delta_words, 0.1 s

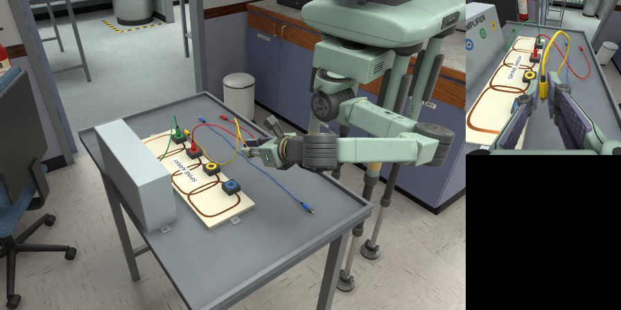R 36 546 780, -56 46 69, 75 -8 66, 12. Base. Camera 1531, -1 59 81, 100 2 0

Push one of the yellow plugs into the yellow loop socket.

R left 21 down 4 away 20 tipaway 3 ccw 8 tipleft 6 close 12 B500500500
